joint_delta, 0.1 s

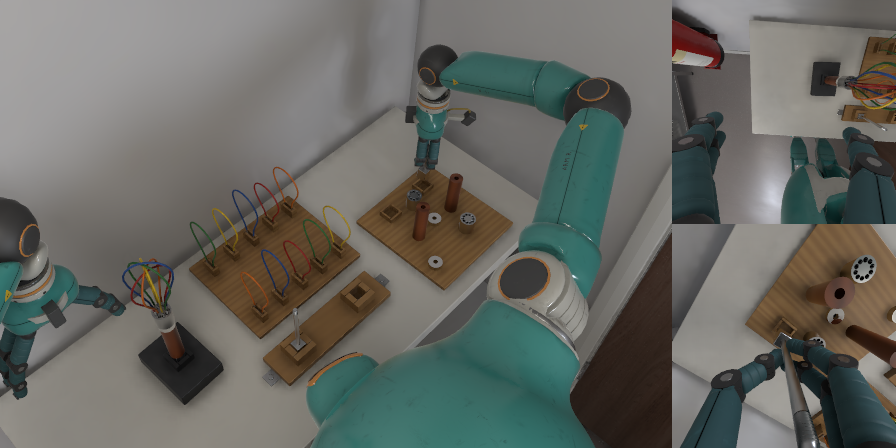R joints 76 93 -81 83 -77 71 53, 442 -538 103, 1 0 -100, -67 74 0, 0, tips 0 -7 145, 12 10 147, -12 3 145. L joints 114 72 -71 103 -67 102 -31, 430 209 352, 2 1 -100, 0 -100 -1, 126, tips 0 75 145, 12 -74 147, -12 -74 147. Torso joints 470. Base. Camera -105 275 1155, 42 -43 -80, -72 -70 0

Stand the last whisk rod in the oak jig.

R506504504501501512499500t500506497i500492497m500498499 B500500500
